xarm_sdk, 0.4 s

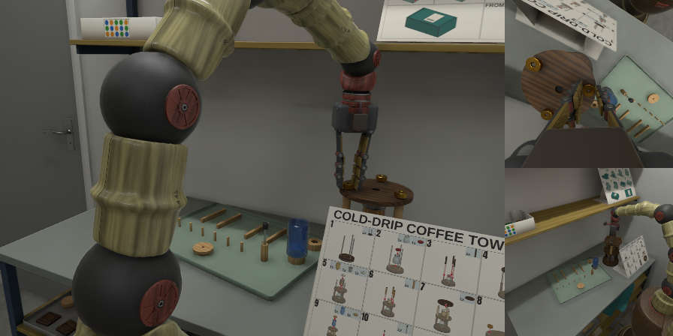R 562 -287 1110, 1 0 -100, -24 97 0, 26. Base. Camera -361 -225 1397, 94 17 -28, 19 -98 2
arm.set_servo_cartesian([562.4, -287.5, 1110.3, -179.7, 0.4, -166.4])
arm.set_gripper_position(170)
base.move(0.0, 0.0, 0.0)

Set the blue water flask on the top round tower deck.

arm.set_servo_cartesian([562.9, -287.1, 1110.5, -179.7, 0.6, -166.5])
arm.set_gripper_position(252)
base.move(0.1, 0.0, 0.0)
